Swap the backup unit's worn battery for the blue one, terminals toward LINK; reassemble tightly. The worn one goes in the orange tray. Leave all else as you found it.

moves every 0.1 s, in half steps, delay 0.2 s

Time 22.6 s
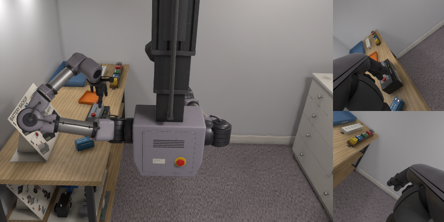C530 R494682679500600500497500600096t515488623i526605624m505606625r484606622l460602603e530695614 L432682576500600500503500400096t515512623i526395624m505394625r484394622l460398603e376671507

hold
R500498500 L500498500
R500490500e500490500 L500490500e500490500
R500480500e500480500 L500480500e498480501
R500472500e500472500 L500472500e499472503
R500464500e500464500 L500464500e500464500
R500454500e500454500 L500454500e505450491
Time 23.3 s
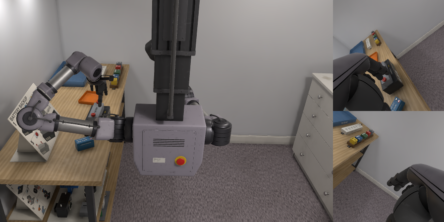C530 R494680679500600500497500600096t515488623i526605624m505606625r484606622l460602603e530693614 L431680576500600500504500400096t515512623i526395624m505394625r484394622l460398603e376669507

R500446500e503446501 L500446500e512440483
R500452500e503452501 L500452500e507448490
R500454500e500454500 L500454500e503454497
R500458500e500458500 L501458502e498458501
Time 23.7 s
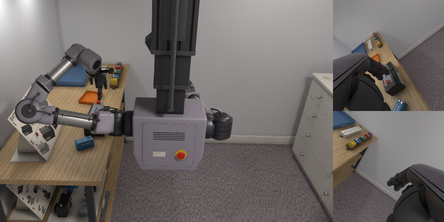C530 R494671679500600500497500600096t515488623i526605624m505606625r484606622l460602603e530684614 L432671576500600500503500400096t515512623i526395624m505394625r484394622l460398603e377659505

R500456500e500456500 L500458500e500456500
R500460500e500460500 L500460500e497462503
R500460500e500460500 L500458500e500460500
R500460500e500460500 L500458500e500458500
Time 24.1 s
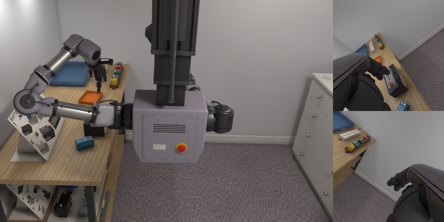C530 R494661679500600500497500600096t515488623i526605624m505606625r484606622l460602603e531674614 L431661576500600500504500400096t515512623i526395624m505394625r484394622l460398603e378649504

R500458500e500458500 L500458500e499458503
R500456500e500458500 L500458500e499458503
R500458500e500458500 L500458500e498458501
R500458500e500456500 L500458500e500456500
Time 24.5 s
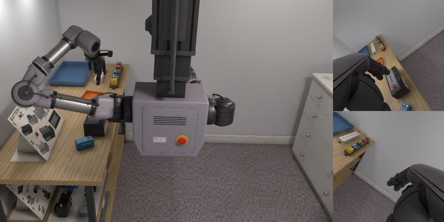C530 R494653679500600500497500600096t515488623i526605624m505606625r484606622l460602603e531666614 L431652576500600500503500400096t515512623i526395624m505394625r484394622l460398603e378641504

R500458500e500458500 L500460500e499460503
R500456500e500456500 L500456500e501456497
R500460500e500460500 L500458500e498460501
R500458500e500458500 L500458500e498458501
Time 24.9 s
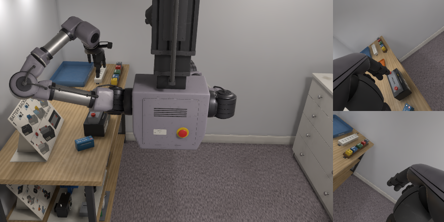C530 R494644679500600500497500600096t515488623i526605624m505606625r484606622l460602603e531657614 L431644576500600500504500400096t515512623i526395624m505394625r484394622l460398603e378632505

R500456500e500456500 L500456500e500456500
R500456500e500456500 L500458500e500456500
R500458500e500458500 L500458500e500458500
R500460500e500460500 L500460500e499460503
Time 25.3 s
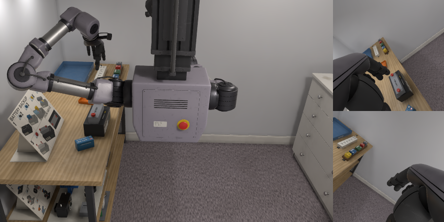C530 R494635679500600500497500600096t515488623i526605624m505606625r484606622l460602603e531648614 L431634576500600500503500400096t515512623i526395624m505394625r484394622l460398603e378623504

R500458500e500458500 L500458500e500458500
R500458500e500458500 L500460500e498460501
R500460500e500460500 L500460500e499460503
R500468500e497470499 L500468500e492470512
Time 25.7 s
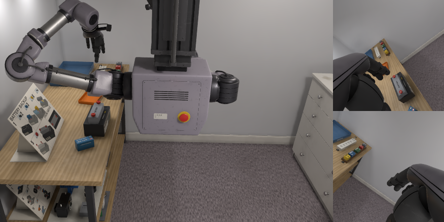C530 R494626679500600500497500600096t515488623i526605624m505606625r484606622l460602603e531639614 L431626576500600500503500400096t515512623i526395624m505394625r484394622l460398603e377614505

R500476500e497478499 L500476500e489480518
R500486500 L500486500e492490512
Le499494503
hold
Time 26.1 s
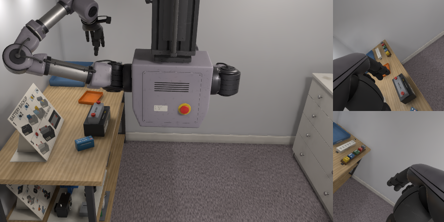C530 R494619679500600500497500600096t515488623i526605624m505606625r484606622l460602603e530632614 L431619576500600500504500400096t515512623i526395624m505394625r484394622l460398603e376608507

hold
hold
B500500503
B501498508
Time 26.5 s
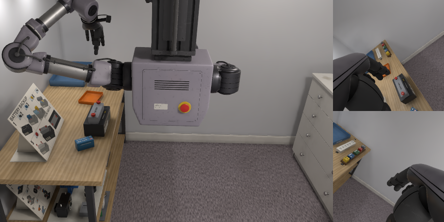C530 R494618679500600500497500600096t515488623i526605624m505606625r484606622l460602603e530632614 L431618576500600500503500400096t515512623i526395624m505394625r484394622l460398603e376607507

R500500500 B501497515
B502496522
B502495530
B503493536
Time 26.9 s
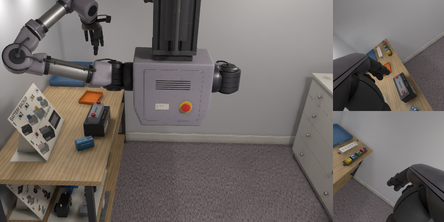C530 R490618679500600500494500600096t515488623i526605624m505606625r484606622l460602603e529632615 L431618574500600500506500400096t515512623i526395624m505394625r484394622l460398603e377607505

B503491543
B504490548
B504490555
B505489560
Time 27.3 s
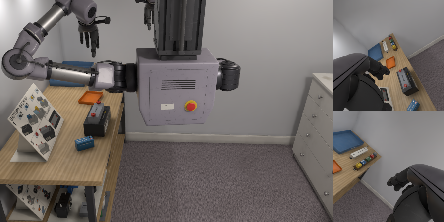C530 R476618677500600500483500598096t515488623i526605624m505606625r484606622l460602603e522632618 L429618567500600500518500402096t515512623i526395624m505394625r484394622l460398603e382607492

B506488567
B506487570
B506486574
B506485578
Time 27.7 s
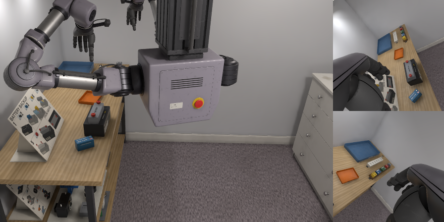C530 R454618671500600500465500594096t515488623i526605624m505606625r484606622l460602603e510632620 L427618554500600500535500406096t515512623i526395624m505394625r484394622l460398603e394607473

B507485582
B507485583
B508484585
B508483588
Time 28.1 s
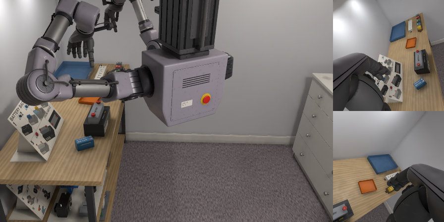C530 R428618657500600500445500584096t515488623i526605624m505606625r484606622l460602603e495632621 L428618537500600500555500417096t515512623i526395624m505394625r484394622l460398603e414608451

B508483588
B507484589
B507484588
B507484586
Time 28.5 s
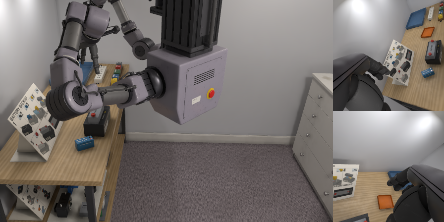C530 R407618639500600500428500569096t515488623i526605624m505606625r484606622l460602603e478632618 L433618522500600500572500431096t515512623i526395624m505394625r484394622l460398603e442608433

B508484583
B508485584
B507485582
B506486578
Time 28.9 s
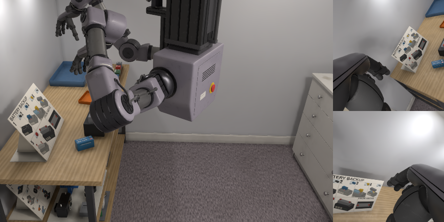C530 R386618609500600500411500546096t515488623i526605624m505606625r484606622l460602603e462632610 L444618504500600500589500454096t515512623i526395624m505394625r484394622l460398603e473608422

B506486573
B506487570
B505488564
B505489560
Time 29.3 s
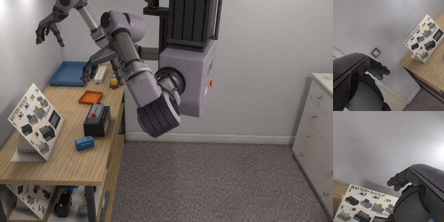C530 R376618582500600500403500526096t515488623i526605624m505606625r484606622l460602603e449632600 L456618493500600500597500475096t515512623i526395624m505394625r484394622l460398603e503608420

B504490553
B504491547
B503492541
B503493536
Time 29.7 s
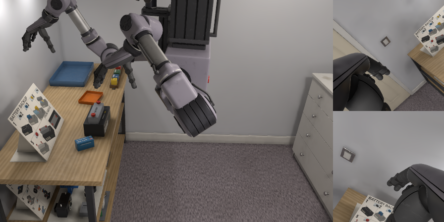C530 R373618561500600500400500509096t515488623i526605624m505606625r484606622l460602603e442632590 L466618487500600500600500491096t515512623i526395624m505394625r484394622l460398603e526607422

B502494529
B502496521
B501497514
B501499507
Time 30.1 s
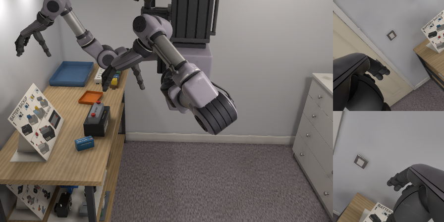C530 R372618549500600500400500499096t515488623i526605624m505606625r484606622l460602603e438632584 L473618484500600500600500501096t515512623i526395624m505394625r484394622l460398603e540607426

hold
hold
hold
hold
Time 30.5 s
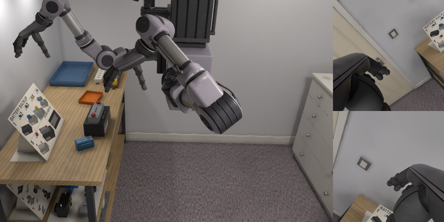C530 R372618546500600500400500497096t515488623i526605624m505606625r484606622l460602603e437632582 L474618483500600500600500503096t515512623i526395624m505394625r484394622l460398603e543607427

hold
R497506503500502500500
R494514507497506499500
R489522510497510497500
R484530514497512497500
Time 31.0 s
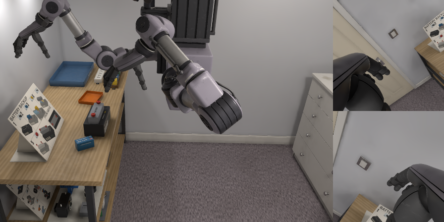C530 R372619547500600500400500498096t515488623i526605624m505606625r484606622l460602603e437632582 L474618483500600500600500503096t515512623i526395624m505394625r484394622l460398603e543607427

R482540519494516496500
R480550524492520497500
R478558528492524497500
R477566531493526494500
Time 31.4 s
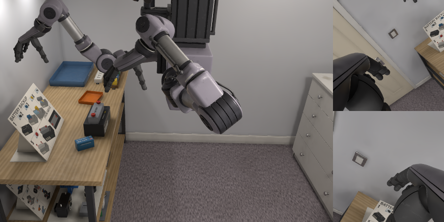C530 R369626550502600496400503509096t515488623i526605624m505606625r484606622l460602603e436636583 L474618483500600500600500503096t515512623i526395624m505394625r484394622l460398603e543607427

R476578538493530494500
R475588545491534495500
R477598550491538495500
R481606555494540496500
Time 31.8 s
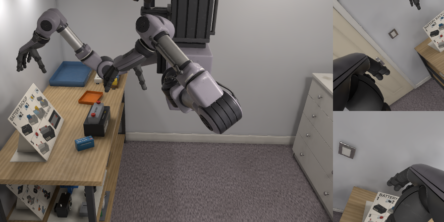C530 R364641557504599490404507528096t515488623i526605624m505606625r484606622l460602603e437646586 L474618483500600500600500503096t515512623i526395624m505394625r484394622l460398603e543607427

R488614559494542496500
R493624565496546495500
R498628572497548497500
R506636583499550498500
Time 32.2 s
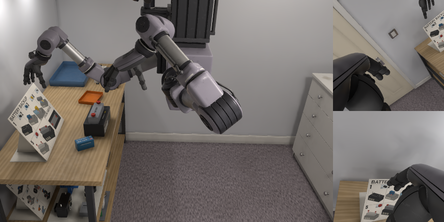C530 R360664568503598483417512554096t515488623i526605624m505606625r484606622l460602603e439661590 L474618483500600500600500503096t515512623i526395624m505394625r484394622l460398603e543607427

R515636603505552502500
R524620632516550506500
R536606664527548510500
R552592683535546513500
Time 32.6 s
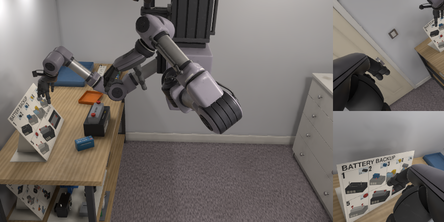C530 R361691588497599484442511581096t515488623i526605624m505606625r484606622l460602603e446678596 L474618483500600500600500503096t515512623i526395624m505394625r484394622l460398603e543607427

R571578687539544513500
R588562686542542514500
R599540681547540520500
R593504662550538541500
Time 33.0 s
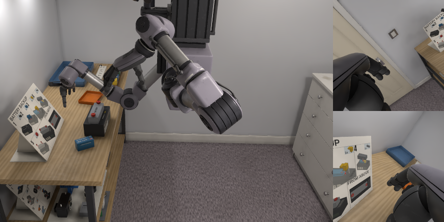C530 R373709626486599510471486595096t515488623i526605624m505606625r484606622l460602603e460697609 L474618483500600500600500503096t515512623i526395624m505394625r484394622l460398603e543607427

R566464624549532568500
R534434577540520585500
R513416542532506593500
R496408515525492592500
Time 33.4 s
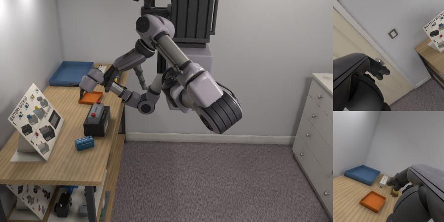C530 R388707658460580546507453588096t515488623i526606624m505606625r484606622l460602603e481710623 L474618483500600500600500503096t515512623i526395624m505394625r484394622l460398603e543607427

R488404492519480593500
R486402475513470591500
R493406461511462585500
R498408448507452583500
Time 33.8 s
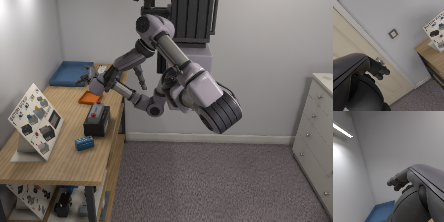C530 R386686660419531549532454583096t515488623i526606624m505606625r484606622l460602603e493714624 L474618483500600500600500503096t515512623i526395624m505394625r484394622l460398603e543607427

R507416439504446575500
R515424432501440568500
R520434425497432561500
R524444418496426553500
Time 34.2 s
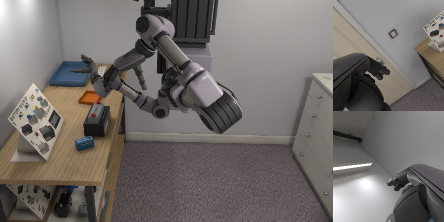C530 R386666648404479518525468591096t515488623i526606624m505606625r484606622l460602603e500716623 L474618483500600500600500503096t515512623i526395624m505394625r484394622l460398603e543607427

R528458419494426540500
R532468417492422530500
R530476413498422519500
R519484407518430505500e518500505
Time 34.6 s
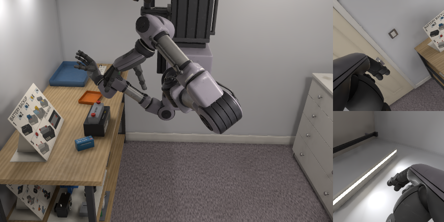C530 R392654630419447473485474595096t515488623i526606624m505606625r484606622l460602603e508717621 L474618483500600500600500503096t515512623i526395624m505394625r484394622l460398603e543607427

R500500405548448493500e499498518
R486518412571466487500
R479540426580478483500
R478558442579482476500
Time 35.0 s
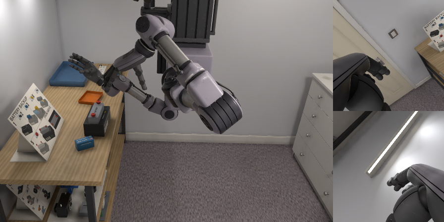C530 R396653609440457432447458573096t515488623i526606624m505606625r484606622l460602603e512718622 L474618483500600500600500503096t515512623i526395624m505394625r484394622l460398603e543607427

R479574464578488473500
R481582482574492470500
R486584502569496468500
R490584520565500465500
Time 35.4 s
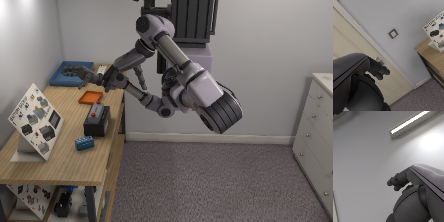C530 R392668598447510416431437536096t515488623i526606624m505606625r484606622l460602603e507717627 L474618483500600500600500503096t515512623i526395624m505394625r484394622l460398603e543607427

R494582536561504465500
R499578549556506463500
R505570557551510463500
R511562566548512465500
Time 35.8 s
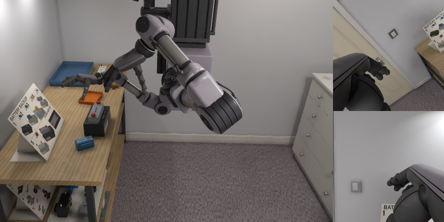C530 R390688603455558432416446509096t515488623i526606624m505606625r484606622l460602603e503716632 L474618483500600500600500503096t515512623i526395624m505394625r484394622l460398603e543607427

R516554568544514466500
R518542571538516467500
R521536570536516468500
R525528568533516471500
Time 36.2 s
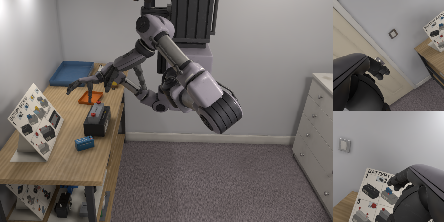C530 R393701618468586459406467503096t515488623i526606624m505606625r484606622l460602603e500714636 L474618483500600500600500503096t515512623i526395624m505394625r484394622l460398603e543607427

R527520563528516474500
R527516558524518476500
R525512550521516479500
R525508544518514481500
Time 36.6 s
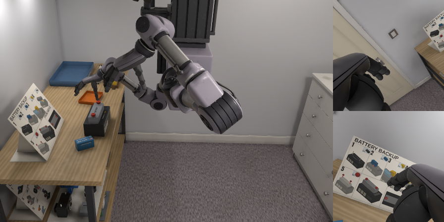C530 R399707633483597482402485510096t515488623i526606624m505606625r484606622l460602603e497713640 L474618483500600500600500503096t515512623i526395624m505394625r484394622l460398603e543607427

R522504538515512484500
R519502531512512488500
R517500523510510489500
R513500518507506490500
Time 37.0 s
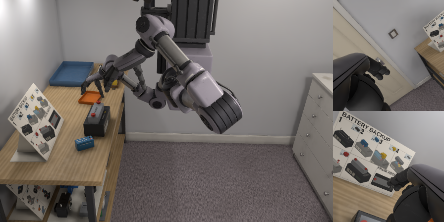C530 R404709643494600495402496519096t515488623i526606624m505606625r484606622l460602603e495712641 L474618483500600500600500503096t515512623i526395624m505394625r484394622l460398603e543607427

R508500512504504494500
R505502506503502497500
R501500502
hold
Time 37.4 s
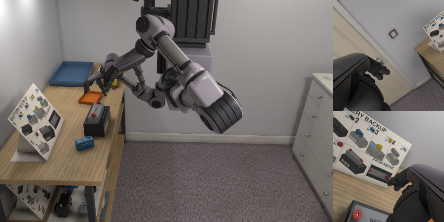C530 R407709646500600499403500523096t515488623i526606624m505606625r484606622l460602603e494712642 L474618483500600500600500503096t515512623i526395624m505394625r484394622l460398603e543607427

hold
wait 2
Rr500495501
Rr502472499l503485506
Rr505441477l510454501
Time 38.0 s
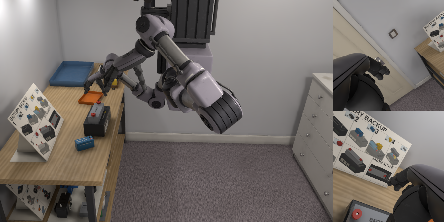C530 R407709647500600500403500523096t515488623i526606624m505606625r484606622l460602603e494711642 L474618483500600500600500503096t515512623i526395624m505394625r484394622l460398603e543607427

Rr504443451l512438476
Rr502469452l508456453
Rr500493470l503483461
Rr500499489l500499482
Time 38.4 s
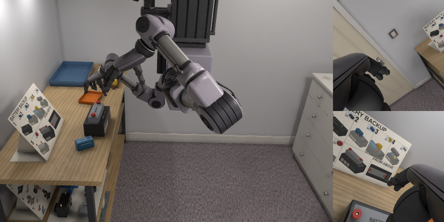C530 R407709647500600500403500523096t515488623i526606624m505606625r489547598l470554602e494711642 L474618483500600500600500503096t515512623i526395624m505394625r484394622l460398603e543607427

Rr500500495l500500495
R499504498500510500500t500503501i500498501m500497500l500501496
R493514494500534500500t500506501i499494501m500494500r500500499
R488524488500562500500t500509501i499491501m500491500
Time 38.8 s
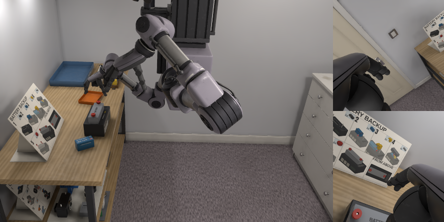C530 R407709647500600500403500523096t515488623i526606624m505606625r489540567l473537563e494711642 L474618483500600500600500503096t515512623i526395624m505394625r484394622l460398603e543607427

R482530484500584500500t500510500i499490500m500490500
R482536484502596499500t500510500i499491500m500489500
R482542484502600499500t500510500i499490500m500489500
R485546487502600499500t500510500i499490500m500489500
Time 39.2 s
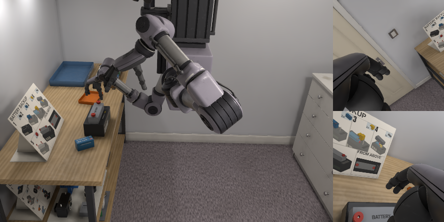C530 R405713645500600499419501559084t515497624i525595626m505597625r489540566l473538560e489714622 L474618483500600500600500503096t515512623i526395624m505394625r484394622l460398603e543607427

R490554492502602499500t500511500i499489500m500489500
R494554496502596499500t500511500i499490500m500489500
R500546500502578499500t500503500i500499500m500499500
R501532502502552499500t501518498i499491499m500492498r500500498l500500498
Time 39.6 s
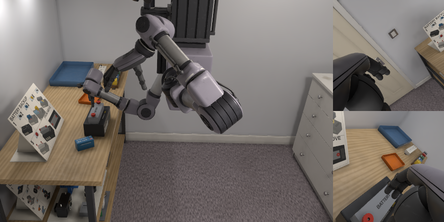C530 R402723642500600499477501597058t515510624i524582626m505583625r489540566l473538560e480710607 L474618483500600500600500503096t515512623i526395624m505394625r484394622l460398603e543607427

R501516502502526499500t499500500i500497500m500497500r500500499l500500499
Rt500501500i500496500m500496500r500500501
R500500500t499496501m500500501r500500501l500500501
hold
